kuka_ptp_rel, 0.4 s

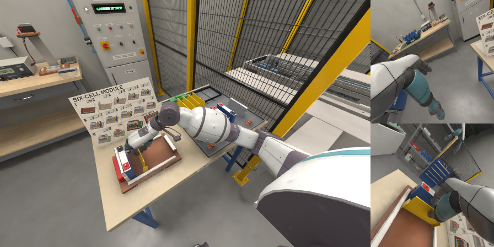R joints 53 40 -45 122 75 -61 -38, 550 10 105, 22 25 -94, -4 97 25, 1, tips 21 46 154, 30 66 156, 5 69 154. L joints 61 119 -41 135 77 -53 57, 456 519 330, 1 0 -100, -94 -34 0, 119, tips 21 13 152, 30 -130 154, 6 -130 154. Torso joints 507. Base. Head -28 46. Camera 168 -38 618, 61 -33 -72, -47 -88 0

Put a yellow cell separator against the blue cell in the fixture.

R: GRIP(14.1)
R: SET_thumb({thumb_x -0.4, thumb_y -7.3, thumb_z 0.2})
R: SET_index({index_x 0.1, index_y 9.7, index_z -0.2})
R: SET_middle({middle_x 0.0, middle_y 7.2, middle_z 0.2})
